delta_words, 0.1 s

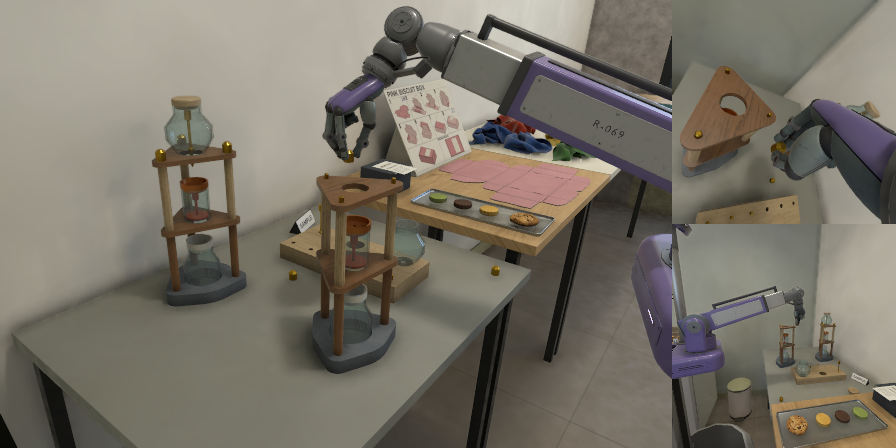R 29 245 900, 1 100 0, -91 0 -40, 12, tips 15 34 121, 24 61 122, 6 61 123, -8 29 64, -17 31 56. Base. Camera 587, 1 40 92, 100 -2 0

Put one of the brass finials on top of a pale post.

R left 24 up 19 near 36 ccw 2 close 12t500510497i499496499m500494498r500500499l500500501 B500500500
